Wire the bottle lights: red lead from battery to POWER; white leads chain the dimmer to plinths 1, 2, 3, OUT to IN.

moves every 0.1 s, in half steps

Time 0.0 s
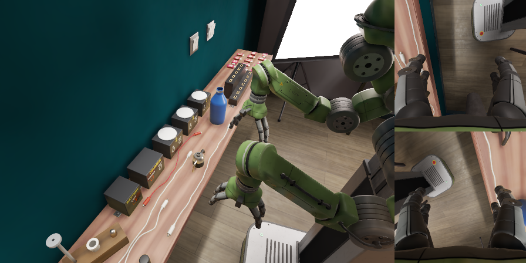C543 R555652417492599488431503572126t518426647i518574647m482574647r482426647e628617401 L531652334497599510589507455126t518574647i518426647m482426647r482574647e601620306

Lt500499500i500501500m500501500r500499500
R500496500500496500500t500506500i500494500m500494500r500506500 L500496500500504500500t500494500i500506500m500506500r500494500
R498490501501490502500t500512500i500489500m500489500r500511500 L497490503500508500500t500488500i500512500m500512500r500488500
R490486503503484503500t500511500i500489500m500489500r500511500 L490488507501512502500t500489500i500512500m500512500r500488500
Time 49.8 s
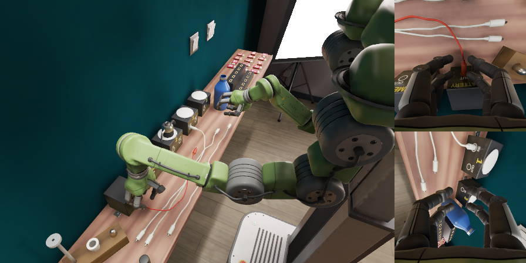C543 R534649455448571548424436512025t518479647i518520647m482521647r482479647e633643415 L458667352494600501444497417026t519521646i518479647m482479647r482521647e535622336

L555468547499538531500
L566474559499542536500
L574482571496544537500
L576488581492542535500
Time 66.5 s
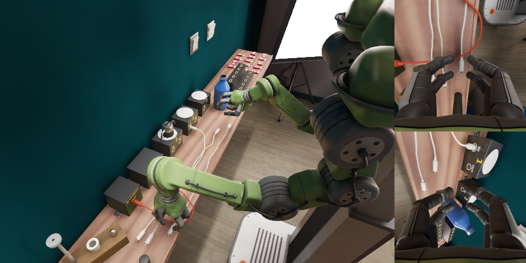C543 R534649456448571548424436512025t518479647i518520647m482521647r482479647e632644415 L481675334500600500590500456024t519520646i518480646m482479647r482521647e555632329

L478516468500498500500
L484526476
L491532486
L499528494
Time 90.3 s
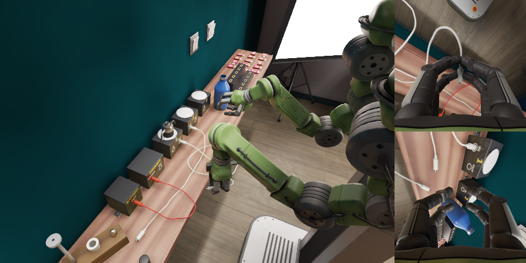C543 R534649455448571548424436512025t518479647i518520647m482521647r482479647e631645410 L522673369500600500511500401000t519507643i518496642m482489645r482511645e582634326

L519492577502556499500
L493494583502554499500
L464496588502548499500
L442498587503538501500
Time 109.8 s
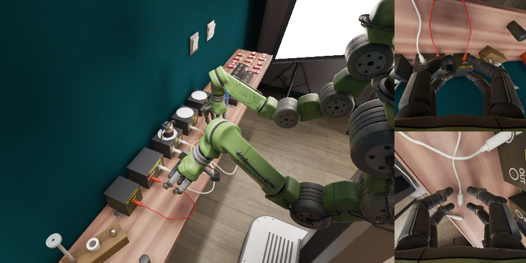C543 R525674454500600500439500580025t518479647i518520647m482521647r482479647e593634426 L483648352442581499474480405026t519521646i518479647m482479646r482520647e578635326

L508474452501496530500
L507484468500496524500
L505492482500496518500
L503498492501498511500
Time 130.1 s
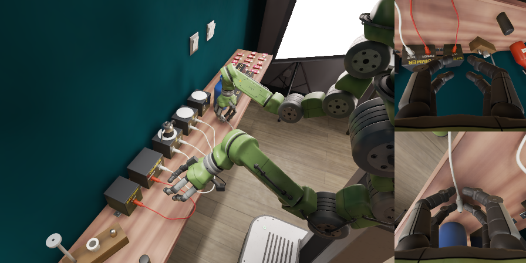C543 R539682477500600500404500470015t519484646i518514646m482516646r482484646e600633432 L483645346429570498480477405026t519521646i518479647m482479646r482520647e590639321

Rm500506502r500492502
Rm500502500r500498500
Rt500497500i500503500m500502499r500499499
R502496499
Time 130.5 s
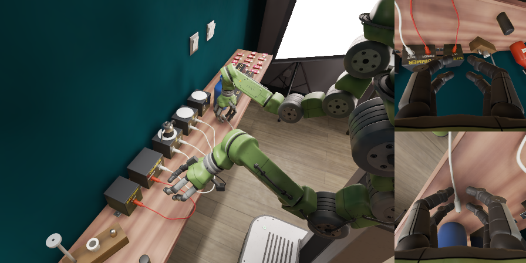C543 R539682477500600500404500470022t518481646i518519647m482520647r482480647e600633432 L484645346429570498480477405026t519521646i518479647m482479646r482520647e590639321

Rm500501500
hold
R502498499
hold
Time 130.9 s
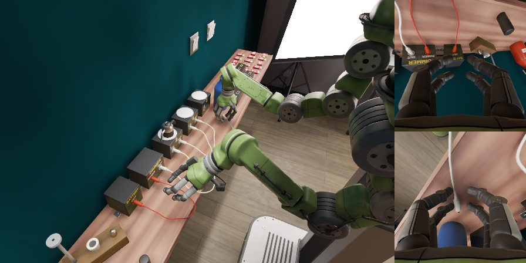C543 R539682477500600500404500470025t518479646i518520647m482520647r482479646e600633432 L483645346429570498480477405026t519521646i518479647m482479646r482520647e590639321

hold
hold
hold
hold
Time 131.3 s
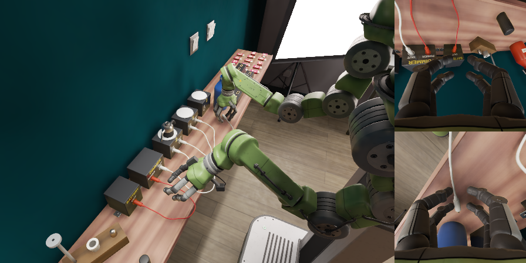C543 R539682477500600500404500470025t518479646i518520647m482520647r482479646e600633432 L483645346429570498480477405026t519521646i518479647m482479646r482520647e590639321

R502488499
R504480500500498500500
R513488500500494500500
R520502500500490500500t500502500i500498500m500498500r500502500
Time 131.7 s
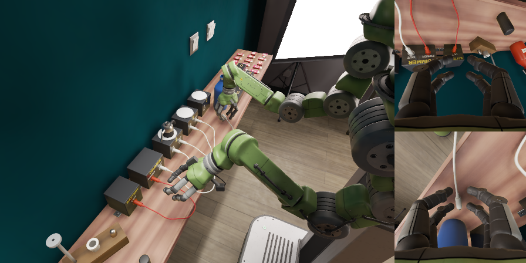C543 R541680477500600500405500468025t518479646i518520647m482520647r482479646e601632432 L483645346429570498480477405026t519521646i518479647m482479646r482520647e590639321

R514514498t500504499i500494498m500493498r500505499
R506522499t500501500i500498500m500498500r500501500
R502524499t500504500i500496500m500496500r500504500
R500518500t500504499i500494498m500493498r500507498
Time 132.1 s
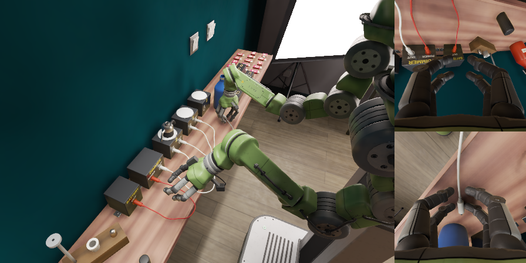C543 R542683477500600500406500466018t518482646i518516646m482516646r482483646e602634432 L484645346429570498480477405026t519521646i518479647m482479646r482520647e590639321

Rt500515494i500480491m500480491r500521491
Rt500524488i500467482m500467481r500533482
Rt500523488i500470482m500467480r500533480
Rm500467481r500533481
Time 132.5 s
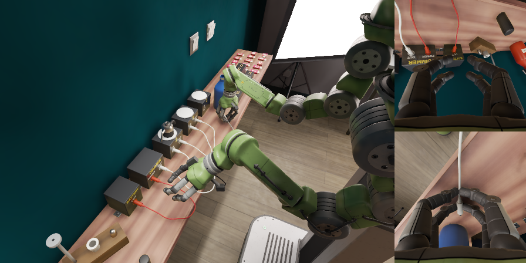C543 R542684477500600500406500466000t518491643i518505642m482510644r482487644e602634432 L483645346429570498480477405026t519521646i518479647m482479646r482520647e590639321

Rt500519490
Ri500474484
Rr500534481
hold
R504496498499496498500t500520489m500467480
R504478498499492498500
R500452500498484501500r500534480
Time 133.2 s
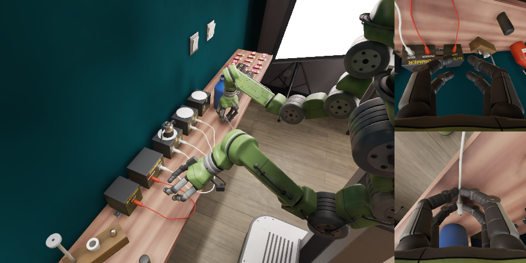C543 R542682477501600500407501463000t518491643i518505642m482510644r482488645e602634432 L483645346429570498480477405026t519521646i518479647m482479646r482520647e590639321

R496430500498472501500i500473483
R494434496500460500500
R491450495500452500500
R491476495500450500500
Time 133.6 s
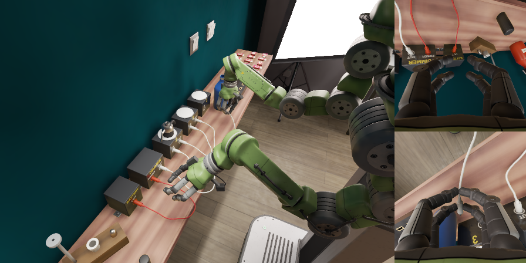C543 R540669477500600500421500439000t518491644i518505642m482510644r482488645e600627433 L484645346429570498480477405026t519521646i518479647m482479646r482520647e590639321

R491500495500452500500m500466479r500535479
R492518497500458500500
R490524502500464500500
R486524507500470500500
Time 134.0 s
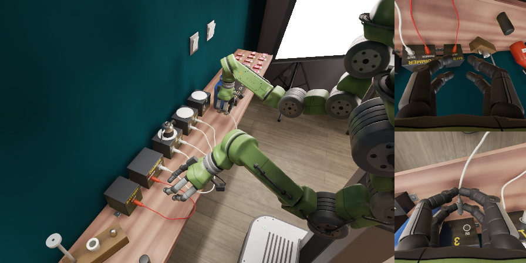C543 R538672477500600500444500417000t518491644i518505642m482511644r482488645e599627433 L483645346429570498480477405026t519521646i518479647m482479646r482520647e590639321

R482522509500478500500
R486516507501486502500
R493506503501494502500
hold
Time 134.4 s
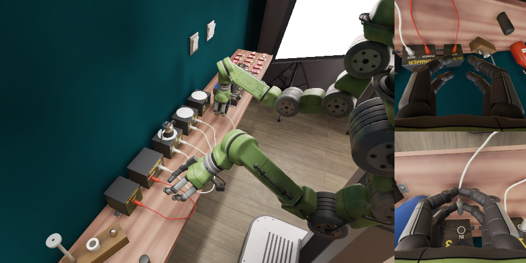C543 R535676479500600500454500411000t518491644i518505642m482511644r482488645e597627435 L483645346429570498480477405026t519521646i518479647m482479646r482520647e590639321

hold
hold
hold
R495498503
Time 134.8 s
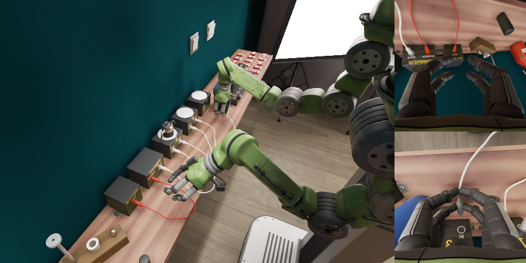C543 R535675479500600500454500411000t518491644i518505642m482511644r482488645e597627434 L484645346429570498480477405026t519521646i518479647m482479646r482520647e590639321

R486496507501500502500
R475496512
R467496515
R466496516
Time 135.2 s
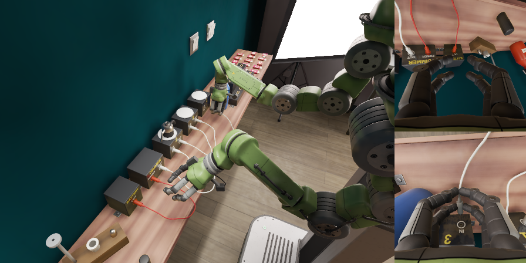C543 R530675481500600500454500411000t518491644i518505642m482511644r482488645e592625437 L483645346429570498480477405026t519521646i518479647m482479646r482520647e590639321

R467498515501500502500
R475498512
R482496509
R484496508
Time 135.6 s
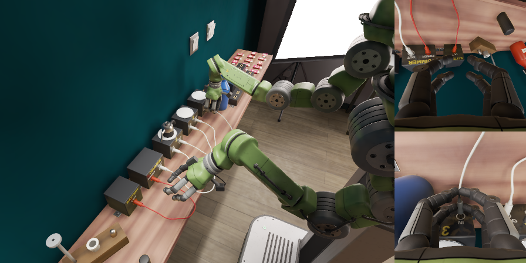C543 R523675484499600500454500411000t518491644i518505642m482511644r482488645e587622440 L483645346429570498480477405026t519521646i518479647m482479646r482520647e590639321

R486498507
R489496505
hold
hold
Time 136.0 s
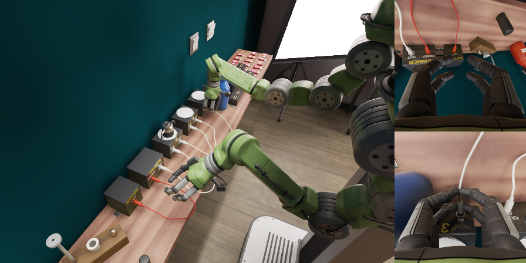C543 R522675485499600500454500411000t518491644i518505642m482511644r482488645e585621441 L484645346429570498480477405026t519521646i518479647m482479646r482520647e590639321

hold
R489496505
R486494507
R484494508
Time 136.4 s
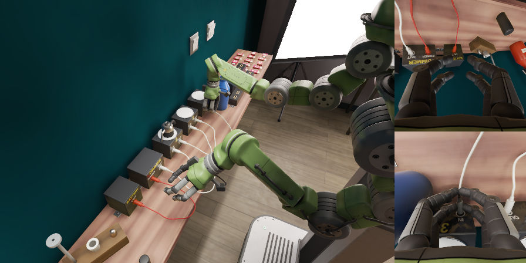C543 R522675485500600500454500411000t518491644i518505642m482510644r482488645e585621442 L484645346429570498480477405026t519521646i518479647m482479646r482520647e590639321

R484494508
R486496509
hold
hold
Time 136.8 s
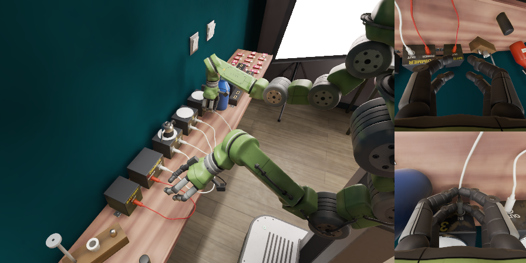C543 R521675485500600500454500411000t518491644i518505642m482510644r482488645e584620442 L484645346429570498480477405026t519521646i518479647m482479646r482520647e590639321

R496494502
R504494498
R507496497
R509496496
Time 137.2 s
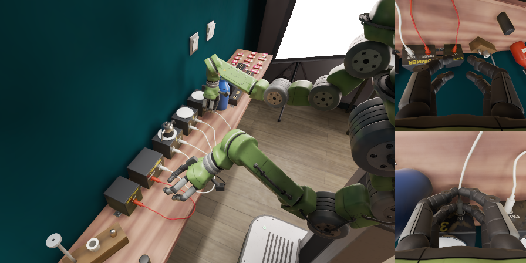C543 R521675485499600500454500411000t518491644i518505642m482510644r482487645e585621441 L483645346429571498480477405026t519521646i518479647m482479646r482520647e589639321

hold
hold
hold
hold
